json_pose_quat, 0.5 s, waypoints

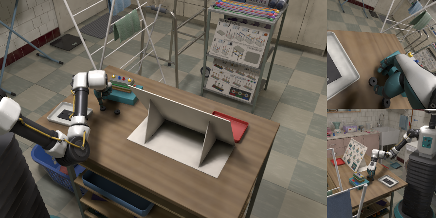R 486 -350 56, 0 0 -100, 97 26 0, 34, tips 15 22 125, 24 71 126, 6 71 125, -10 41 66, -21 39 59. Base. Camera -614 -804 993, 75 11 -65, 14 -99 -1
{"arm": {"position": [0.486, -0.350, 0.056], "rotation": [0.000, 0.610, 0.792, -0.001], "gripper": 0.034, "thumb": [0.015, 0.022, 0.125], "index": [0.024, 0.071, 0.126], "middle": [0.006, 0.071, 0.125], "ring": [-0.010, 0.041, 0.066], "little": [-0.021, 0.039, 0.059]}, "base": [0.000, 0.000, 0.000]}

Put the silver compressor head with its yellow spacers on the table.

{"arm": {"position": [0.485, -0.350, 0.068], "rotation": [-0.002, 0.610, 0.792, -0.001], "gripper": 0.045, "thumb": [0.015, 0.014, 0.126], "index": [0.023, 0.082, 0.127], "middle": [0.006, 0.078, 0.127], "ring": [-0.010, 0.038, 0.072], "little": [-0.021, 0.039, 0.061]}}
